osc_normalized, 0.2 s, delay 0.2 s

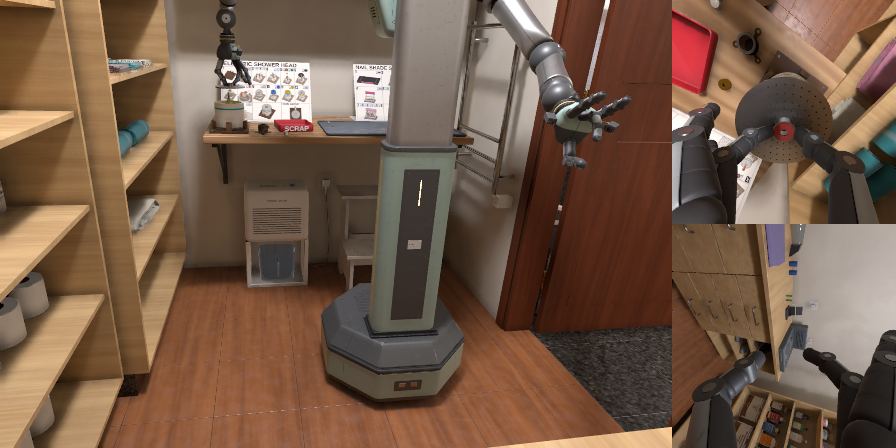R -695 -149 1045, -92 25 -30, -32 -6 95, 44, tips 0 -31 145, 23 102 129, 0 30 147, -23 102 129. L 479 625 1058, 0 -1 -100, -51 86 -1, 20, tips 0 20 144, 23 -78 145, 0 -18 146, -23 -86 142. Base. Camera -1508 470 1220, 92 -14 -37, -14 -99 4

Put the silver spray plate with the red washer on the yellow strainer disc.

[0.002, -0.002, 0.001, 0.000, 0.000, 0.000, 0.30, 0.000, 0.000, 0.000, 0.000, 0.000, 0.000, 0.000, 0.000, 0.000, 0.000, 0.000, 0.000, 0.001, 0.003, -0.004, 0.000, 0.000, 0.000, 0.91, 0.000, 0.000, 0.000, 0.000, 0.000, 0.000, 0.000, 0.000, 0.000, 0.000, 0.000, 0.000, 0.000, 0.000, 0.000]
